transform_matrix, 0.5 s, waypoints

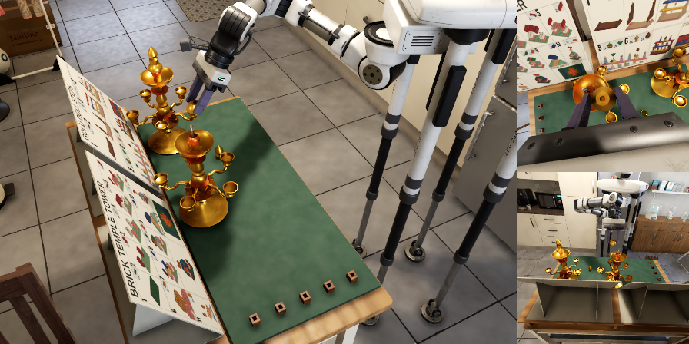R 750 196 369, 49 23 -84, 43 -90 0, 43. Base. Camera 577 1128 1058, 1 -71 -71, -100 -1 -1
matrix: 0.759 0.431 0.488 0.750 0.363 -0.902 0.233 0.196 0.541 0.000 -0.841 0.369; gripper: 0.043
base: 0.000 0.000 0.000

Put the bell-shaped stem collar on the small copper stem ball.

matrix: 0.751 0.439 0.493 0.757 0.365 -0.898 0.245 0.243 0.550 -0.004 -0.835 0.361; gripper: 0.033
